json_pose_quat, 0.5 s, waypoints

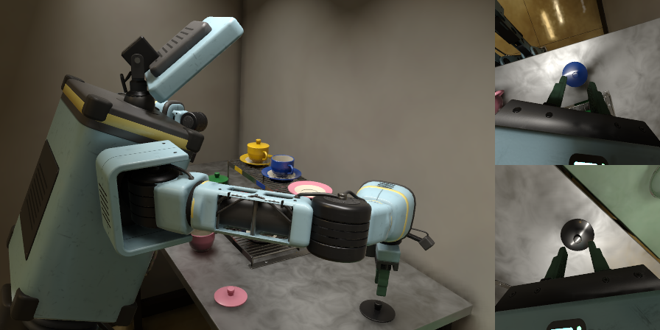R 552 -373 80, 0 -1 -100, -65 -76 1, 41. L 305 362 141, -30 17 -94, 51 86 -1, 40. Base. Camera -167 -974 666, 47 82 -32, 87 -49 3
{"right": {"position": [0.552, -0.373, 0.080], "rotation": [0.006, 0.937, -0.349, 0.002], "gripper": 0.041}, "left": {"position": [0.305, 0.362, 0.141], "rotation": [0.169, -0.259, -0.950, -0.041], "gripper": 0.040}, "base": [0.000, 0.000, 0.000]}

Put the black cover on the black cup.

{"right": {"position": [0.552, -0.374, 0.031], "rotation": [0.005, 0.937, -0.349, 0.006], "gripper": 0.001}, "left": {"position": [0.305, 0.362, 0.140]}}
